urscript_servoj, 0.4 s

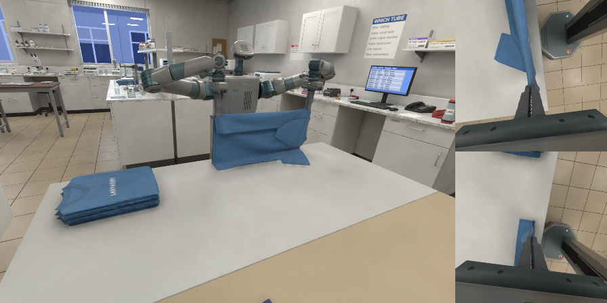R joints 109 61 -79 127 -66 106 -20, 431 -308 290, 0 0 -100, -100 0 0, 4. L joints 129 62 -104 127 -63 96 -26, 427 314 290, -1 -1 -100, -100 0 1, 3. Torso joints 648. Base. Camera 1477 -746 555, -83 40 -38, 42 91 4
servoj([1.9048, 1.0686, -1.3855, 2.2153, -1.1440, 1.8423, -0.3533]) # right
rq_move(247) # right
servoj([2.2485, 1.0846, -1.8111, 2.2189, -1.1001, 1.6702, -0.4478]) # left
rq_move(248) # left
set_torso([0.648])
set_base([0.000, 0.000, 0.0000])

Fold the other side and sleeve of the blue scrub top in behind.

servoj([2.0406, 1.0272, -1.4417, 2.1237, -1.0711, 1.8828, -0.3843]) # right
servoj([2.3271, 1.0421, -1.8048, 2.1233, -1.0247, 1.7335, -0.4850]) # left
